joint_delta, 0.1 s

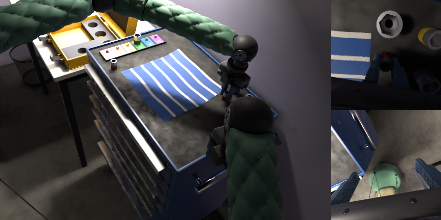R joints 84 45 -73 112 -90 103 -114, 719 -175 1099, 0 0 -100, 0 -100 0, 110. L joints 93 29 -99 75 -86 84 -122, 950 153 987, 0 0 -100, 22 -98 0, 21. Torso joints 681. Base. Camera 425 -411 1688, 30 59 -75, 93 -35 9

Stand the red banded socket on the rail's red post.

L503501502501502504500491 B500500500
